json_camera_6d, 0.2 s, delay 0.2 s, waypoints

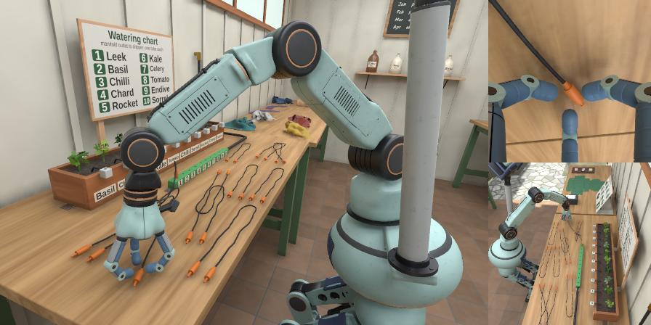R -213 218 535, -11 97 22, 51 24 -83, 29, tips 0 -22 132, 20 11 132, -19 11 133. Base. Camera 418, 6 -94 -35
{"arm": {"position": [-0.213, 0.218, 0.535], "rotation": [0.856, -0.017, 0.517, 0.505, 0.244, -0.828], "gripper": 0.029, "thumb": [0.000, -0.022, 0.132], "index": [0.020, 0.011, 0.132], "middle": [-0.019, 0.011, 0.133]}, "base": [0.000, 0.000, 0.000]}

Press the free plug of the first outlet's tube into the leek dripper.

{"arm": {"position": [-0.217, 0.235, 0.541], "rotation": [0.846, -0.022, 0.533, 0.522, 0.242, -0.818], "gripper": 0.029, "thumb": [0.000, -0.022, 0.132], "index": [0.020, 0.012, 0.132], "middle": [-0.019, 0.012, 0.133]}, "base": [0.000, 0.000, 0.000]}
